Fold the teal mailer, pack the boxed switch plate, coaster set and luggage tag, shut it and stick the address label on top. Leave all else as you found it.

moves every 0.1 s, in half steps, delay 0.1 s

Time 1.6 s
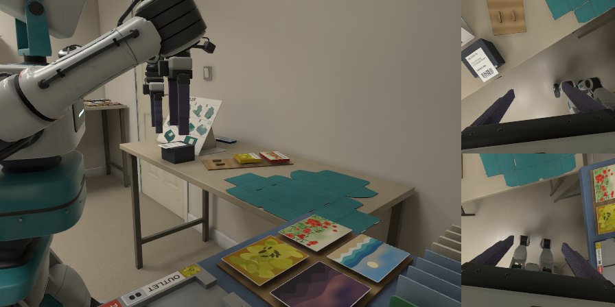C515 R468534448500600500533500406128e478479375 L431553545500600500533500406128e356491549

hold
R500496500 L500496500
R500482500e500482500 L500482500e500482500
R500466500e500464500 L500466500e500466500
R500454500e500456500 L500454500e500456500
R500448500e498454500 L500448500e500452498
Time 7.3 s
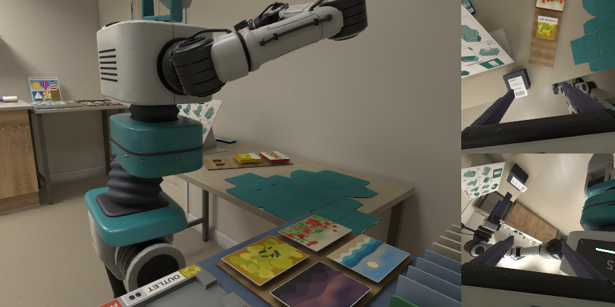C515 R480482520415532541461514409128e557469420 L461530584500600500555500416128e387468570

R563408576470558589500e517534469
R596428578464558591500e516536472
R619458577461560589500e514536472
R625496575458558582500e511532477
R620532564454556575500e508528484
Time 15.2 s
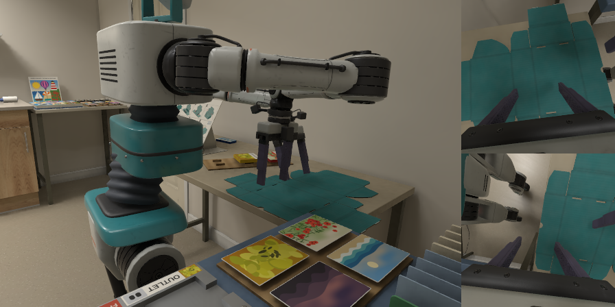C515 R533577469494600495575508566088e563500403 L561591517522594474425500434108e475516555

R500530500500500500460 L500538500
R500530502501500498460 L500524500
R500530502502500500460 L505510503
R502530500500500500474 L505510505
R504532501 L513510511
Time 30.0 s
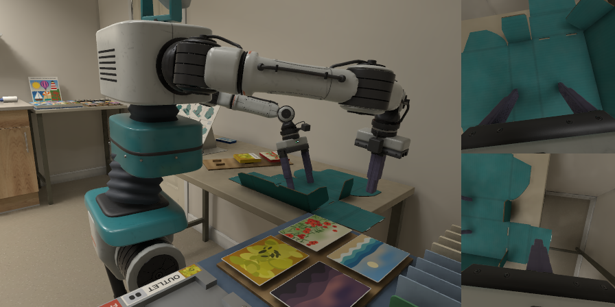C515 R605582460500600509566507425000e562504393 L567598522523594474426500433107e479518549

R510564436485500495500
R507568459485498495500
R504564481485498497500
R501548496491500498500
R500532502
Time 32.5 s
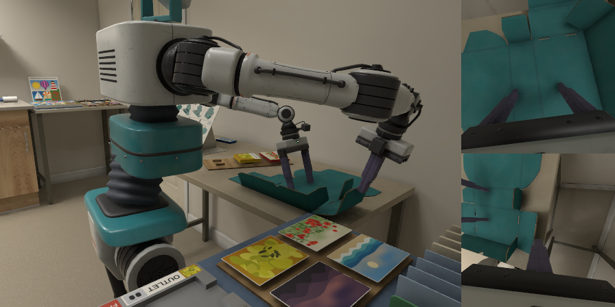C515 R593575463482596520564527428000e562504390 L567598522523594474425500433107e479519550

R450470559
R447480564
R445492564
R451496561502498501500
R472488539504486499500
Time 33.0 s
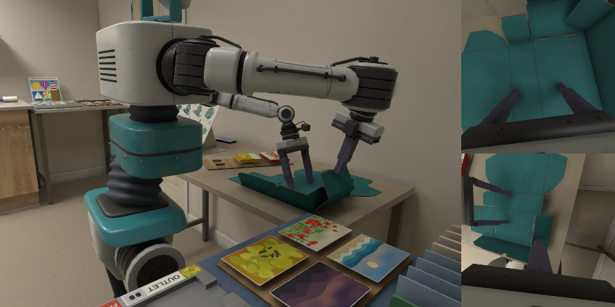C515 R579569479482596520564527428000e563503397 L567598522523594474425500433107e479519550

R499472515505472495500
R512456505506464492500e502478508
R509450510508462492540e503476512
R495458522506464492540e503478522
R479474534506464492540 L493518496
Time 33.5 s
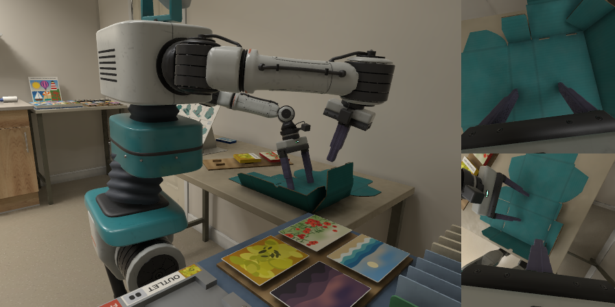C515 R578559483482596520583526451000e564498401 L567598522523594474425500433107e479519549

R468496540506464492540 L485502497
R466514541506464492540 L471482501500500502460
R469532532506464492540 L463460509500486502460
R475544524506464492538 L456446514502470501460e458460559
R481552515506464492500 L445454521501462504460
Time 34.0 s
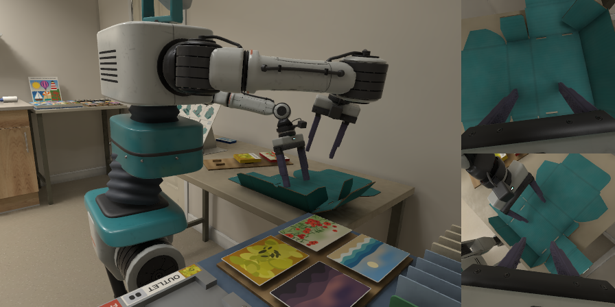C515 R570561493482596520596522483085e563501408 L561592523524594477430500428107e472514560

R486556510506464492500 L439468527501462504460
R489558505506464492500 L436480532501462506460
R493558504506466492500 L434488534499462506460
R494556501506466492500 L435494536499462504460
R494556501506464492500e496518501 L435498536501464504460
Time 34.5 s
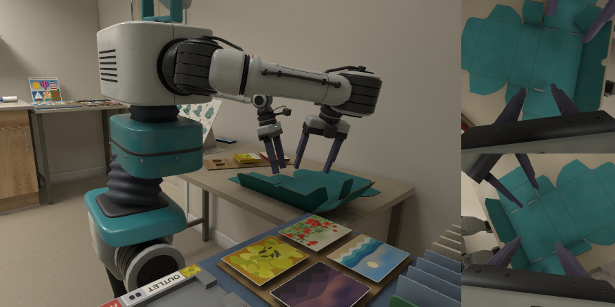C515 R567576495482597519597515518093e562508409 L544585531528595487461499408065e456509572

R494558499506464492500 L434500532501464506460
R496558499506464492500 L433500528501462506467
R496558499506464492500 L428502519501462504500e453490519
R496556501508464492500 L427504505501462504500
R498550499506466492500 L429504488501462504500
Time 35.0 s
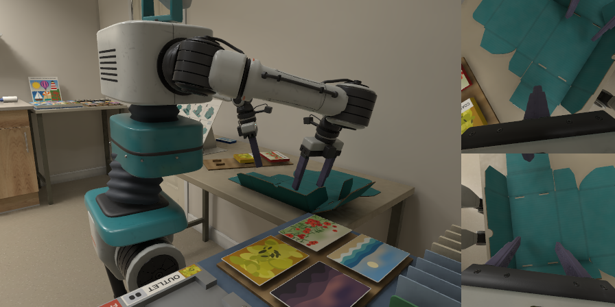C515 R565591495482597519588507548093e561513410 L527585538528596497492500400000e445507577

R497544497506468492500 L430508475501462506500
R500532498505480495500 L436508464501462506500
R498524499 L440510455501462504500
R497526497498498500500 L445512451501462504500
L450512452499462504500e528518487
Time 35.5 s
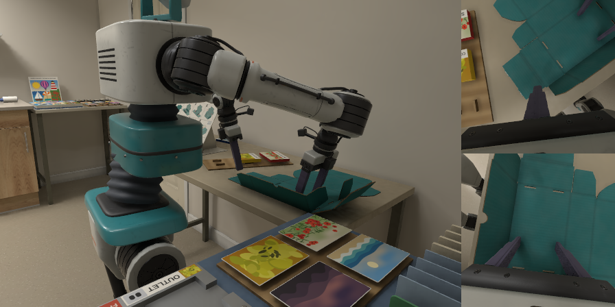C515 R565598495483597520575500566092e560517411 L507587529523597509530501405000e442511577

L461508464499464504500e529516485
L472506476501470504500
L484504485501480504500
L494502491499488502500
L499502496499494502500
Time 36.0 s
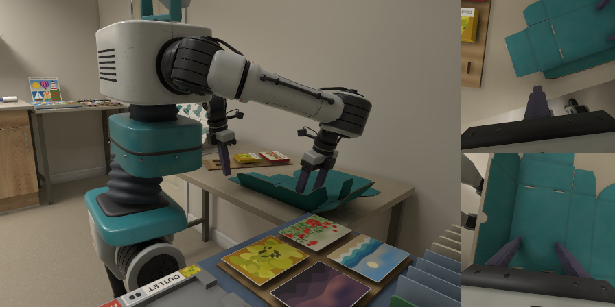C515 R565598495483597519575500566092e560517411 L498588521518597515554503416000e447515575

hold
hold
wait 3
L503502503
hold
hold
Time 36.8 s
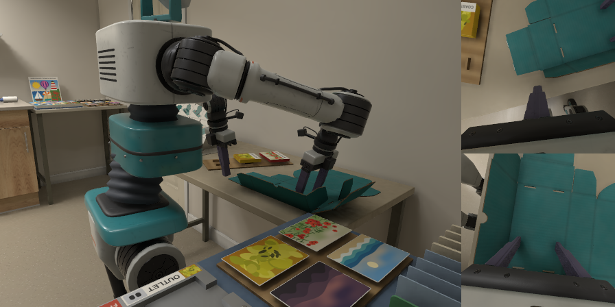C515 R565598495483597519575500566092e560517411 L498588521517597515556503417000e448515575

hold
L527518494499486496500
L553532491498474492500
L563522504497480495500
L564502520498492499500
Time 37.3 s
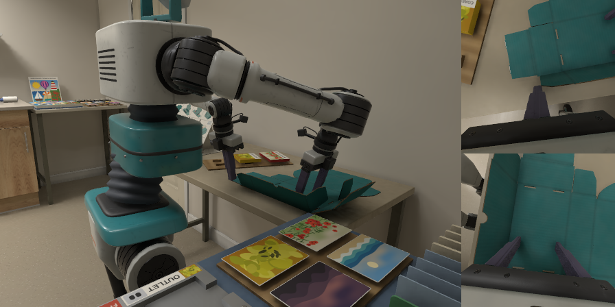C515 R565598495483597519575500566092e560517411 L507593521518597516566500425000e452519571

L568494525
L570494516e534486486
L570498500
L567500486
L556506475
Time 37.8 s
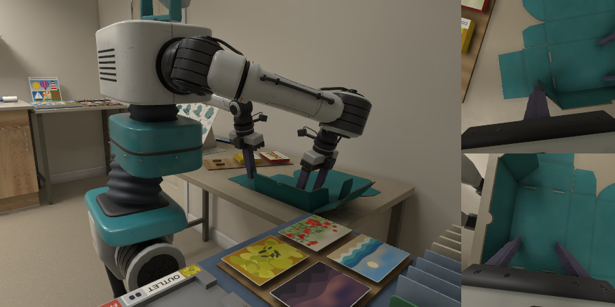C515 R565598495483597519575500566092e560517411 L525591523518597516566500425000e462517567

L541514466
L531516464
L522516464
L513514468
L508512473
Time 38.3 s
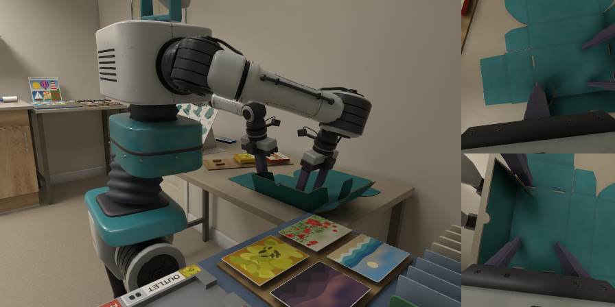C515 R565598495483597519575500566092e560517411 L532594514518597516566500425000e470520558

L506512480
L503508493
L497500530500500500500e486488520
L491492566
L485486584
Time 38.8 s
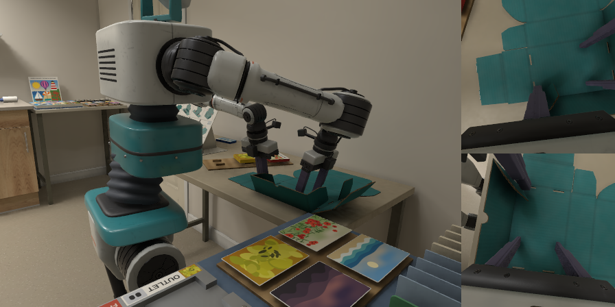C515 R565598495483597519575500566092e560517411 L531595518518597516566500425000e468519561

L485484586
L498488587501500504500
L515490589499500506500
L535492586499500506500
L546496582502500508500e514480497
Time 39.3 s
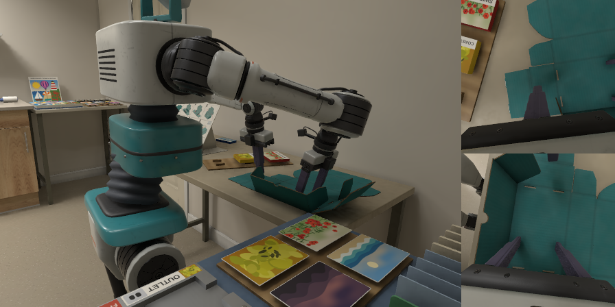C515 R565598495483597519575500566092e560517411 L533591541515598516566502425000e459515569

L553502576502500508500e526484488
L552510572501500506500e529494483
L537530553501500506500
L524546531501500506500
L511546512
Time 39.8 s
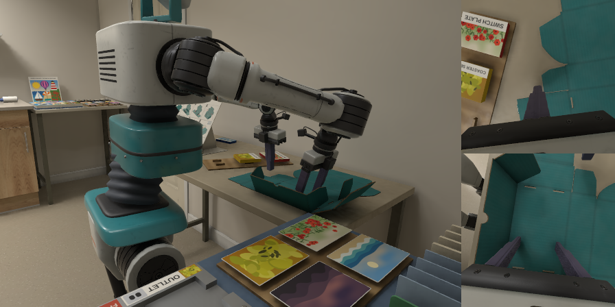C515 R565598495483597519575500566092e560517411 L543594556509598516566506425000e465513566

L507532503
L509516494
L512508489
L514502489494500493500
L512496489487500489500
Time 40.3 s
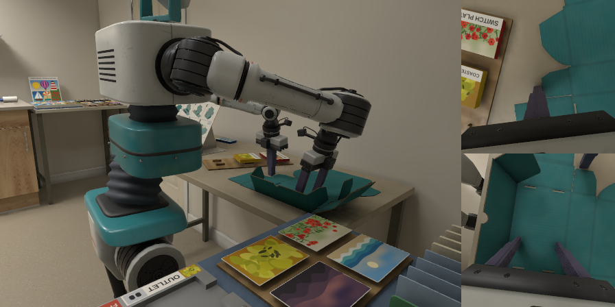C515 R565598495483597519575500566092e560517411 L545599556509598516566506425000e467516563

L507488494482500484500
L508482492479500480500
L510480489477500481500
L511478487477500481500
L515476484479500482500
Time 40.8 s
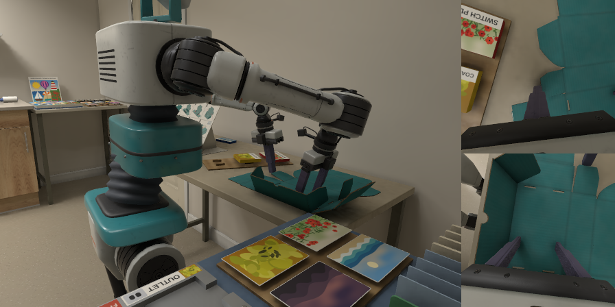C515 R565598495483597519575500566092e560517411 L545595556525597498565482426000e456518570

L516474482484500485500
L520476479487502489500
L523480474490502492500e500492502
L526484469495500495500
L529488466
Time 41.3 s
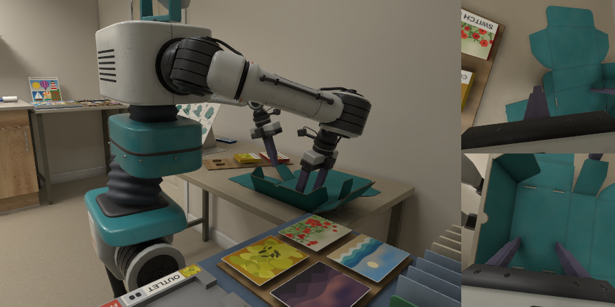C515 R565598495483597519575500566092e560517411 L549588551533594489563470429000e454516572

L530490468
L531494468
L535502465
L536506463
L536514461
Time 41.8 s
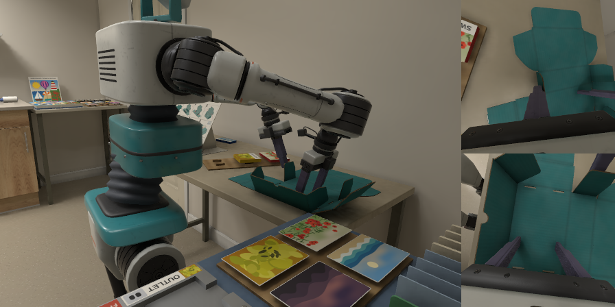C515 R565598495483597519575500566092e560517411 L557587542533594489563470429000e462517566

L534522463
L530530470
L524532478
L515524486
L509514494
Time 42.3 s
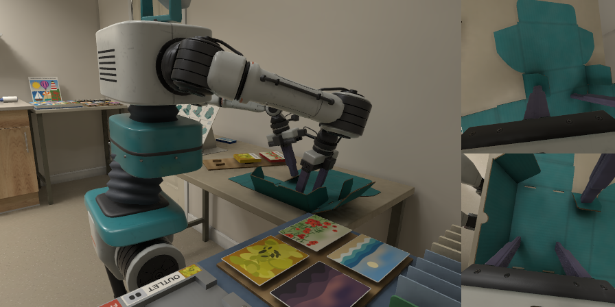C515 R565598495483597519575500566092e560517411 L564593534533594489563470429000e469520559

hold
hold
hold
L492478510
L479454523e479470532
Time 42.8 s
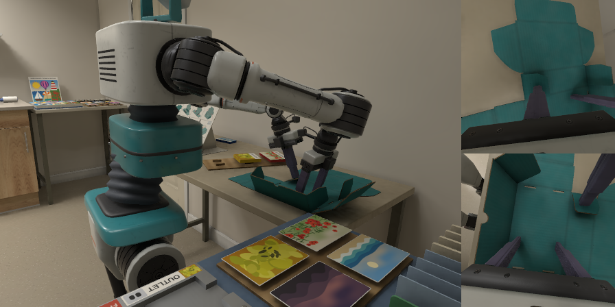C515 R565598495483597519575500566092e560517411 L563592535533594489563469429000e469520560

L465440533501500506500
L451440536503500514500
L437452539506502515500
L423470541506502515500
L417488538506500517500
